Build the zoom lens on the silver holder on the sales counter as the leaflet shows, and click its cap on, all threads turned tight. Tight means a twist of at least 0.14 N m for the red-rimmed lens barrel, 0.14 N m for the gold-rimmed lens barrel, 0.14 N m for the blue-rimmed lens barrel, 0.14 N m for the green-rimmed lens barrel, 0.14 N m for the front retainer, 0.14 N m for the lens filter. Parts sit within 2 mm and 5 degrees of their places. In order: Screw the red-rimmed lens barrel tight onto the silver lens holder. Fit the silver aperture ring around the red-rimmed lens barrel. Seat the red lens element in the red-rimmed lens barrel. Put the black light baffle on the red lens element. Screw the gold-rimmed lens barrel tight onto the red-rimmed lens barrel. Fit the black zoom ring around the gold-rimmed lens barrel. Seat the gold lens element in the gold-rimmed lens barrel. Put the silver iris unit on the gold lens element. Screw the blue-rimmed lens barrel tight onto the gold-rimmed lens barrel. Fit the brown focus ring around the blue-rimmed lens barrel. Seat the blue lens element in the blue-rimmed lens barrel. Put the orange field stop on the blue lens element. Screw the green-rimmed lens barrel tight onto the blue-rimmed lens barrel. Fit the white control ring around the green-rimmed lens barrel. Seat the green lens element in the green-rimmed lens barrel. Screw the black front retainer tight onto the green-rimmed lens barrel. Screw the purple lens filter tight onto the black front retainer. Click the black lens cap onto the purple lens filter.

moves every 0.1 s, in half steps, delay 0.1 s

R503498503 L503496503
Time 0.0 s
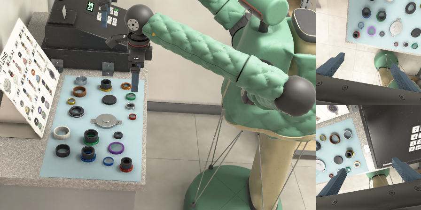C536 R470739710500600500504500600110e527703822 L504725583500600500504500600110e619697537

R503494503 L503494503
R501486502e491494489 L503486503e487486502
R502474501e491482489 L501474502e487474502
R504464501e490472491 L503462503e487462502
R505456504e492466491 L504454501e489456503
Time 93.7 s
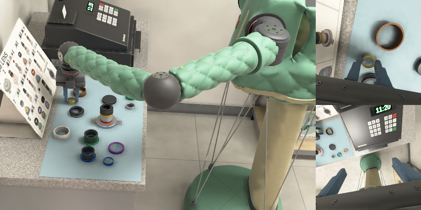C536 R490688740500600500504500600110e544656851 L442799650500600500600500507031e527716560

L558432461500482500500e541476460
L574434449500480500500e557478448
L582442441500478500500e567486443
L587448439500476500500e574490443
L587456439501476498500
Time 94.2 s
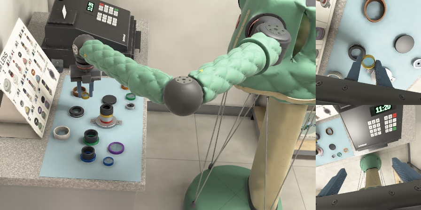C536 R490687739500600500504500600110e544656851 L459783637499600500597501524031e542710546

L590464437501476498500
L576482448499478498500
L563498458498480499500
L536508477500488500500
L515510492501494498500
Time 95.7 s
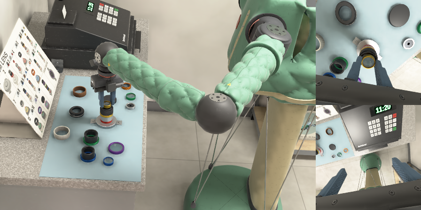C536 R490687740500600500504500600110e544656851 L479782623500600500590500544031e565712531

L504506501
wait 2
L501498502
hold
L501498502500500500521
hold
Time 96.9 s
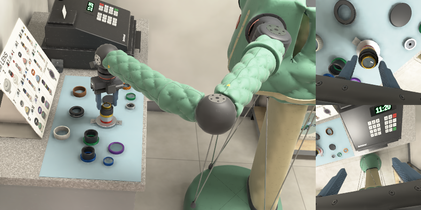C536 R490688740500600500504500600110e544656851 L479783622500600500590500544052e565713531

L507458511499494502500
L518442522499488502500
L540452548500480500500
L560482572500472500500e472486517
L566520578500470500500
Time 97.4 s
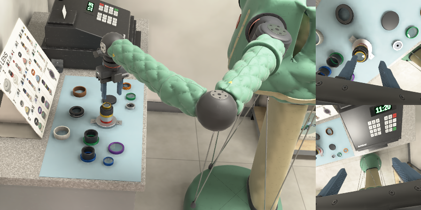C536 R490687740500600500504500600110e544656852 L484774629500600500584500554052e565710531

L562548573500472500500
L557572567501476498500
L547578558501478498500
L535572542500482500500
L525564528500486500500e467520519
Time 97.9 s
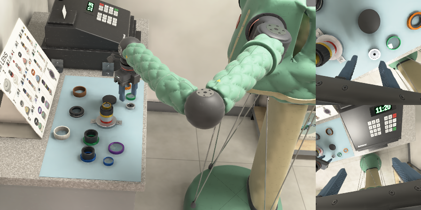C536 R489688740500600500504500600110e544656851 L499789646500600500569500572052e557712536

L514540515502492501500
L508518507
hold
hold
hold
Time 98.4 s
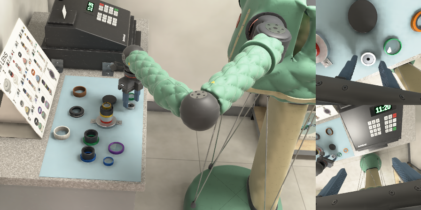C536 R490687740500600500504500600110e544656852 L501797649500600500566500575052e554715537

hold
hold
L501506502
L499516502
L501520502
L501514502
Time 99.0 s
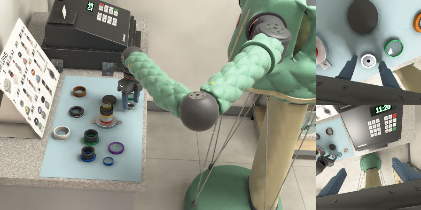C536 R490687740500600500504500600110e544656852 L500800648500600500566500575052e554716537

L501506502
hold
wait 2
L504496501500500500482
hold
hold
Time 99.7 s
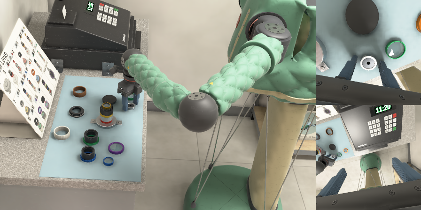C536 R490687740500600500504500600110e544656852 L501802649500600500566500575052e553717538

L501498502
hold
hold
L501494502
L501488502498498499500
L497472497498490499500
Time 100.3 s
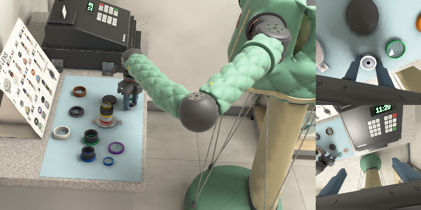C536 R490687740500600500504500600110e544656851 L500801649500600500566500575037e553717538

L489452486500480500500
L480436471500468500500
L468428459500460500500e520474489
L459426448500454500500
L452430444500452500500
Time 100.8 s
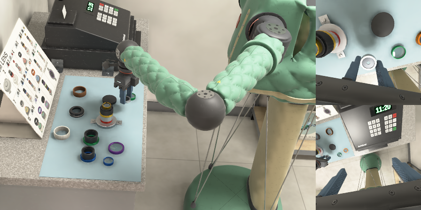C536 R490687740500600500504500600110e544656851 L495787641500600500544500590037e558713535

L450440439498450499500
L447448434498446501500
L450468439499446502500
L462496453500452500500
L478512470500466500500e493504504
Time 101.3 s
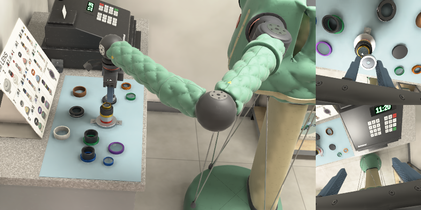C536 R490688740500600500504500600110e544656851 L481776625500600500499500600037e565710531

L491514487498482501500e490498505
L500506500499494502500
hold
hold
hold
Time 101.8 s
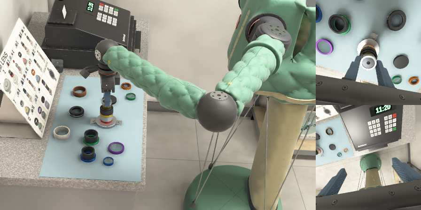C536 R490687740500600500504500600110e544656852 L479779623500600500486500599037e565711531

hold
L502500501
L502504501
L501506502
L501506502
L501506502
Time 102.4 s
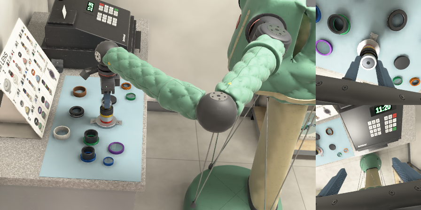C536 R490687740500600500504500600110e544656851 L478780623500600500486500599037e565711531

L502506501
L502504501
hold
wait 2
L504498501
L504496501
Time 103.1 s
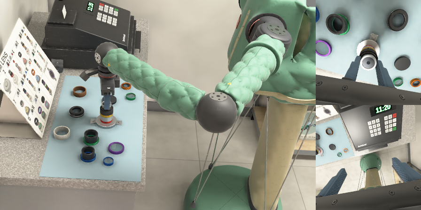C536 R490687740500600500504500600110e544656851 L478781622500600500487500599037e565712531

L503496503499500504500
L503496503498500508500
L505498504497500510500
L505498504497500511500
L501500502
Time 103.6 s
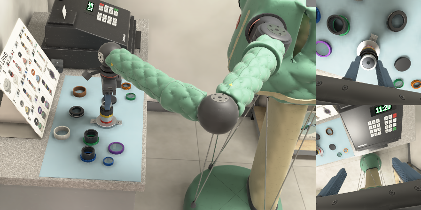C536 R490687740500600500504500600110e544656851 L479782623495600499487500599037e566712530

L500500500
hold
hold
L502500501500500500523
hold
hold
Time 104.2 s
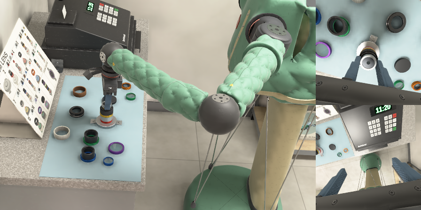C536 R490687740500600500504500600110e544656851 L479782623492600498486501599040e567712530

L503496503
L503492503
L503486503
L502466499500496500500
L500440492501488498500
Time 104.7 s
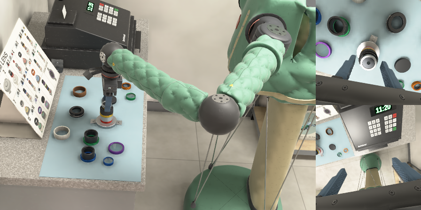C536 R490687740500600500504500600110e544656851 L479781622492600498486501599060e567712530

L495430474502478499500e507484498
L492438450502470499500e516484494
L486456429502462499500
L484484420503460497500
L482508415503460497500
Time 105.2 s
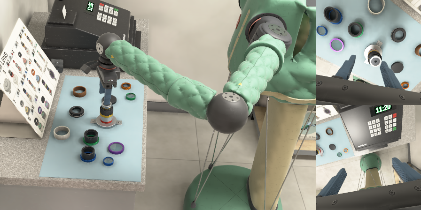C536 R490688740500600500504500600110e544656851 L476767612494600499465499594060e573709527

L481524411501460496500
L481536411501460496500
L482544415501462498500e509508497
L484552416501462498500
L484558420501460498500
